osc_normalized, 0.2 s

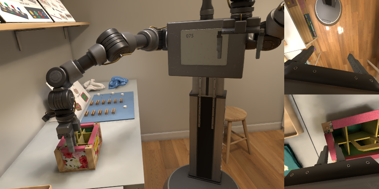R 630 -427 117, -1 0 -100, -89 -46 0, 22. L 356 150 439, 0 0 -100, 0 100 0, 110. Base. Camera 1134 149 576, -84 -41 -34, -41 91 -8

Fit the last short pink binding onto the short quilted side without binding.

[0.000, 0.000, 0.000, 0.000, 0.000, 0.000, 0.28, 0.000, 0.000, 0.000, 0.000, 0.000, 0.000, -1.00, 0.000, 0.000, 0.000]
